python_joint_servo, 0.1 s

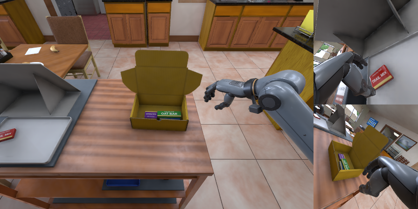R joints 8 56 0 130 68 -65 0, 531 -222 1009, 19 17 -97, 74 62 26, 29, tips 16 24 124, 26 70 124, 6 70 125, -15 70 121. L joints -11 59 19 98 34 -67 20, 464 672 924, -7 24 -97, -89 -45 -5, 70, tips 16 -4 124, 28 -90 125, 6 -91 125, -16 -90 121. Torso joints 641. Base. Head 0 45. Camera 131 0 1398, 71 0 -71, 0 -100 0
right.servo_j([0.131, 0.980, -0.007, 2.276, 1.192, -1.128, -0.006])
right.gripper.move(0.029)
right.move_thumb(0.016, 0.024, 0.124)
right.move_index(0.026, 0.070, 0.124)
right.move_middle(0.006, 0.070, 0.125)
right.move_ring(-0.015, 0.070, 0.121)
left.servo_j([-0.194, 1.024, 0.333, 1.706, 0.592, -1.162, 0.344])
left.gripper.move(0.070)
left.move_thumb(0.016, -0.004, 0.124)
left.move_index(0.028, -0.090, 0.125)
left.move_middle(0.006, -0.091, 0.125)
left.move_ring(-0.016, -0.090, 0.121)
torso.move(0.641)
base.move(0.000, 0.000, 0.000)
head.move(0.000, 0.785)

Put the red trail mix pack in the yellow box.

right.move_ring(-0.014, 0.070, 0.121)
left.servo_j([-0.219, 0.997, 0.316, 1.718, 0.595, -1.106, 0.302])
left.gripper.move(0.071)
left.move_thumb(0.016, -0.003, 0.124)
left.move_index(0.027, -0.090, 0.125)
left.move_ring(-0.016, -0.091, 0.121)
